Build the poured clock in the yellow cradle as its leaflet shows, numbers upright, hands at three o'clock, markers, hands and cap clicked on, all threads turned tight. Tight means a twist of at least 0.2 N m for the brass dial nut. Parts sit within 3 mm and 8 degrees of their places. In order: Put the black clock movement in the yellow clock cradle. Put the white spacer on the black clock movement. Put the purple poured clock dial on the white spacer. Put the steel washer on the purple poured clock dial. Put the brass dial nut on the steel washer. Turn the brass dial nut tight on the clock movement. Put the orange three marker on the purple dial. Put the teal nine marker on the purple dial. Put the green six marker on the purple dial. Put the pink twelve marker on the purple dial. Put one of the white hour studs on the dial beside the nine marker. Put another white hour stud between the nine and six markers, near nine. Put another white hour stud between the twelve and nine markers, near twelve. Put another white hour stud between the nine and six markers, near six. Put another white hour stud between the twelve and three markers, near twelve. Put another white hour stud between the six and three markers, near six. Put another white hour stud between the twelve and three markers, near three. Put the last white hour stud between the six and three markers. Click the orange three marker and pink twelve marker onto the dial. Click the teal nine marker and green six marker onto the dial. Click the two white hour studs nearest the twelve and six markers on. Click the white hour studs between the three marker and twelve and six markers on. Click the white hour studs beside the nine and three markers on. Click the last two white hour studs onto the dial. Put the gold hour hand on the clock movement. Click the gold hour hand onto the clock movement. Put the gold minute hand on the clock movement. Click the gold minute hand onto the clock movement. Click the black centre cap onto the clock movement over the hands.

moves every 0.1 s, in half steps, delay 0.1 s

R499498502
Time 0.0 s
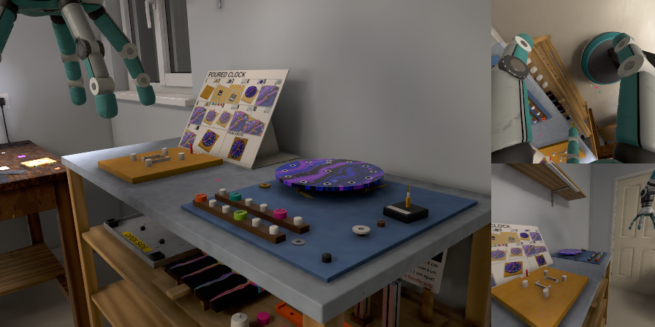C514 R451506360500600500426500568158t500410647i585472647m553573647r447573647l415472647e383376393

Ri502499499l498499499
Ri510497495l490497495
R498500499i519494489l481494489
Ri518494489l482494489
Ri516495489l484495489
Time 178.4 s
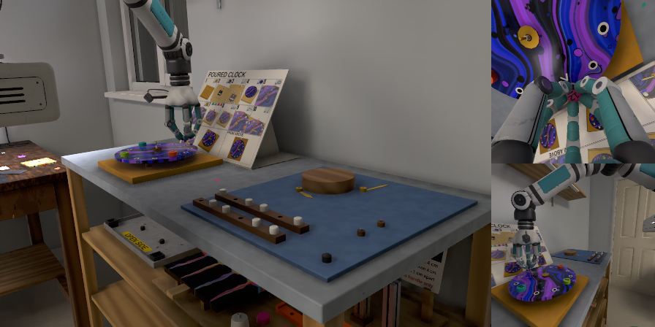C514 R451551562500600500579500562018t500484646i516495646m511514646r490514646l484495646e424440477

R503508496
R501508496
R501508496
R500508498500500500500
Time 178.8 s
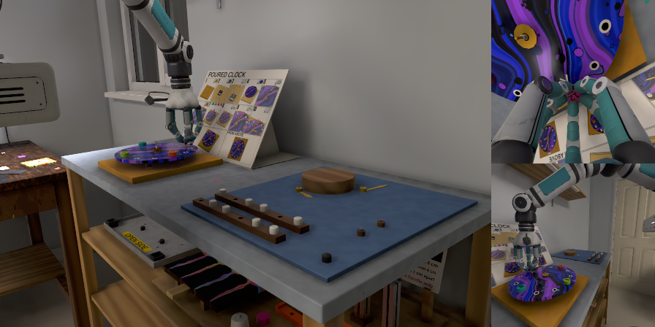C514 R451554562500600500579500561018t500484646i516495646m511514646r490514646l484495646e424441477

R500506498
R499504496
hold
R500498498
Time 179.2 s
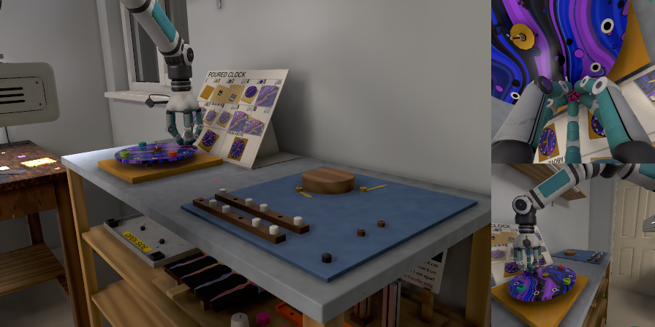C514 R451556562500600500579500561018t500484646i516495646m511514646r490514646l484495646e424442477

hold
Ri489505493m491490493r507491494l512504494
Rt500506497i492504495m493492495r505493496l509503496
Rt500502499i497501499m498497499r502498499l503501499
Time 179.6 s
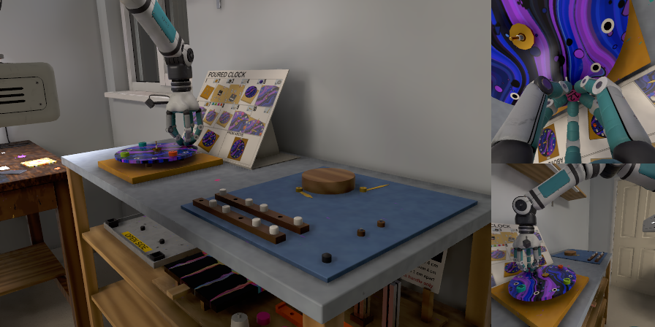C514 R451556562500600500579500561018t500484646i516495646m510514646r490514646l484495647e424442477

R499500496t500499500i500499500m501500500r500501500l500500499
Ri501500500m501500500l500500499
Rt500499500i501500500m501501500r500501500l499500500
R500498498r499501500l499500500
R500496498t500497500i503499500m502502500r498502500l497499500
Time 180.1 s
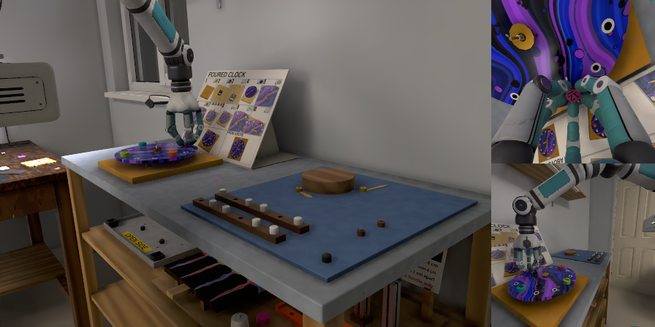C514 R451556562500600500579500561022t500482646i518494647m512516647r489516646l483494647e424442477

R501494496t500494500i505498500m502504500r497504500l494498500
R499490496
R498484498t500497500i503499500r499502500l497499500
R501476494500502500500
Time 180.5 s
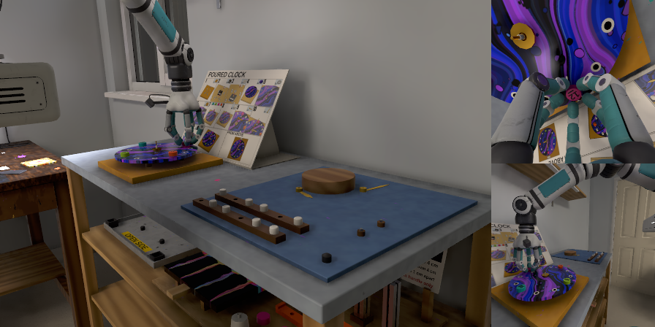C514 R452555562500600500579500561030t500477647i522493646m513519647r486519646l478493647e424441477

R509470469500508500500
R520470436500514500500t500502500i499501500m499498499r501499500l502501500
R529480405500522500500t500501500r500499500
R537492384500526500500t500504498i494502497m496494497r503495497l506502497
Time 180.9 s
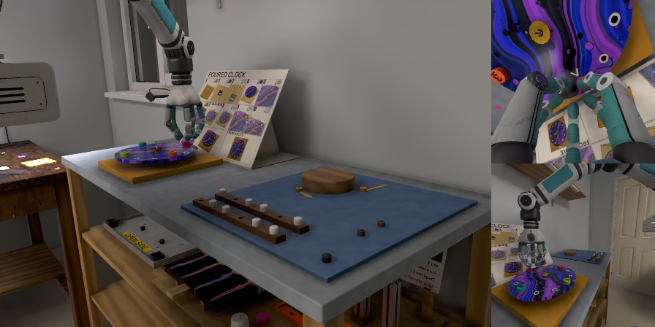C514 R454550555500600500583500556031t500476647i523492646m514519647r486519646l477492647e425433473

R540500377500528500500t500501500i499500500m499499500r500499500l501500500
R540504375500528500500i499500500l501500500
R539506375498528500500t500503499i496501499m498497499r502497499l504501499
R539504375498530500500t500500501i500500501m500500501r500500501l500500501
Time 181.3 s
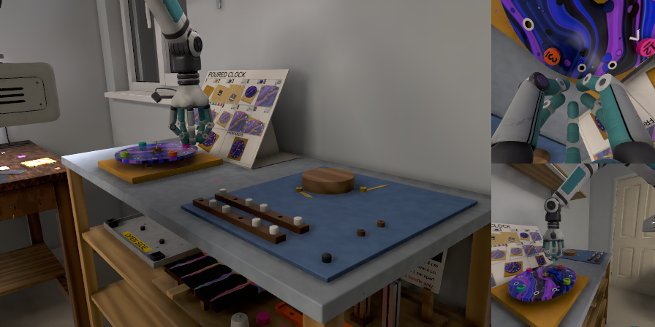C514 R463550529500600501593500538026t500478646i520493646m512517646r487517646l480493646e430417461

R540504375498530500500t500501500i499500500m500499500r501499500l501500500
R540504375498528500500t500503499i496501498m497496498r503496498l504502498
R540506375500528500500t500500501i501500500m501501500r500500501l499500500
R539506375500528500500t500499501i502500501m501502501
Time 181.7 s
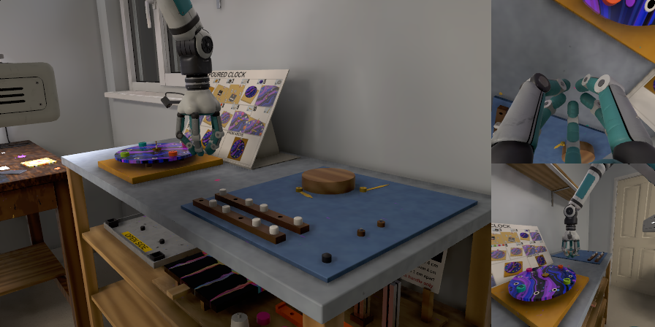C514 R472551501500600500599500516022t500480646i518494645m511515646r488516646l482494646e435408449

R538504377498528500500l497499502
R540504381498528500500
R536504392498524500500
R529504411498520500500
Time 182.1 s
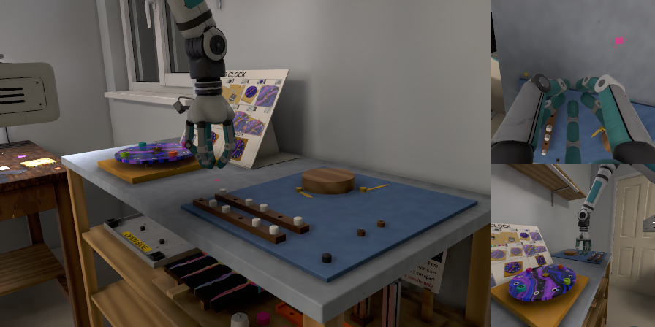C514 R480553474500600501600500494025t500479647i519494646m512516646r488516647l481494647e442403437

R518502438498514500500
R510500463500508500500
R505500483
hold
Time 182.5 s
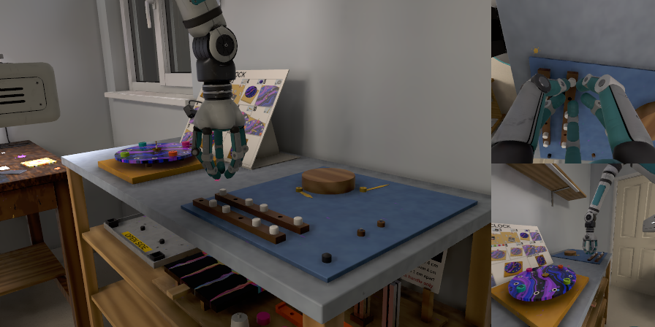C514 R485554460500600501598500482025t500479647i520494646m512517647r488516647l480494647e445402431

hold
hold
R498506500
R496516501498500498500
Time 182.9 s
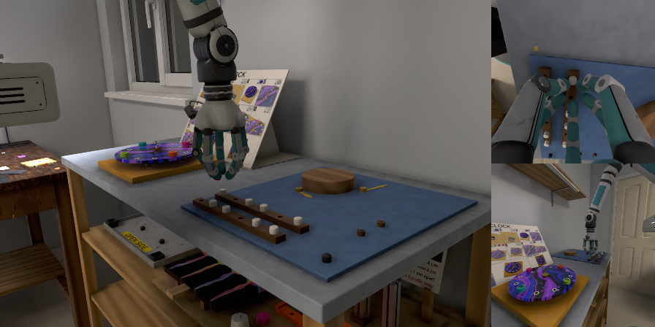C514 R485554459500600500598500482025t500479647i520494646m512517647r488516647l480494647e445402430

R496522501
R496524499
R498522498
R500520498t500503500i499500500m499499500r502498500l502501500
